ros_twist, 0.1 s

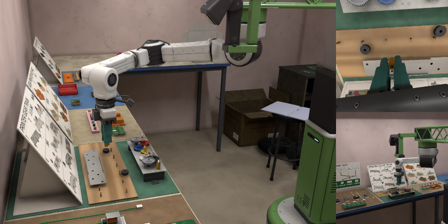R 835 52 97, 0 0 -100, -28 96 0, 13. Base. Camera 806 1259 626, -15 -93 -34, -99 15 2

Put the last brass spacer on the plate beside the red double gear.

twist: {linear: {x: -0.175, y: -0.122, z: 0.026}, angular: {x: 0.00, y: -0.04, z: 0.75}}
gripper: {position: 0.000}
cmd_vel: {linear: {x: 0.000, y: 0.000}, angular: {z: 0.00}}
